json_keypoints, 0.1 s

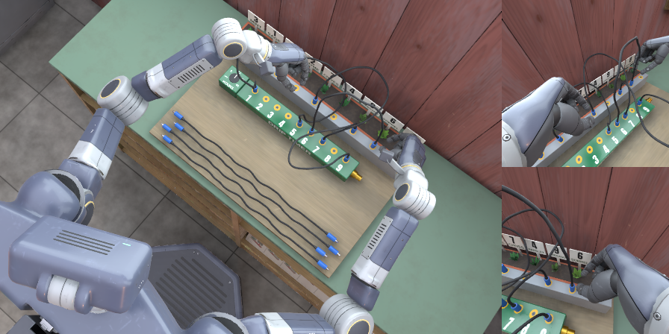R 708 -221 151, 11 53 -84, 99 -6 9, 5, tips 14 32 124, 16 61 126, 7 44 74, -10 42 65, -22 39 59. L 662 42 223, -8 -44 -89, -95 32 -7, 5, tips 15 -32 124, 16 -61 125, 6 -43 74, -10 -40 66, -22 -39 59. Base. Camera 170 -211 1363, 21 17 -96, 64 -77 1
{"right": {"points": [695.7, -284.8, 251.6, 695.6, -220.4, 149.5, 720.9, -222.0, 151.7], "thumb": [13.9, 32.1, 124.3], "index": [15.6, 61.0, 125.6], "middle": [6.5, 43.9, 73.9], "ring": [-9.7, 41.5, 64.6], "little": [-21.9, 39.5, 58.9]}, "left": {"points": [672.4, 95.3, 329.8, 650.6, 46.1, 221.9, 674.0, 38.2, 223.6], "thumb": [14.7, -32.1, 124.5], "index": [15.7, -60.5, 125.4], "middle": [6.3, -43.1, 74.1], "ring": [-9.9, -40.2, 66.3], "little": [-21.5, -39.3, 59.5]}, "base": [0.0, 0.0, 0.000]}

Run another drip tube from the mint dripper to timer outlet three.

{"right": {"points": [691.0, -308.5, 295.6, 690.9, -247.9, 191.2, 715.3, -249.3, 193.3], "thumb": [14.7, 32.7, 124.3], "index": [15.6, 60.3, 125.5], "middle": [6.5, 44.0, 73.7], "ring": [-9.7, 40.7, 64.8], "little": [-20.9, 38.6, 59.8]}, "left": {"points": [675.8, 109.5, 375.2, 656.0, 70.7, 262.7, 679.5, 63.3, 263.8], "thumb": [14.6, -31.5, 124.4], "index": [15.6, -60.4, 125.4], "middle": [6.0, -43.5, 74.6], "ring": [-9.9, -39.8, 66.1], "little": [-21.2, -38.8, 59.0]}}
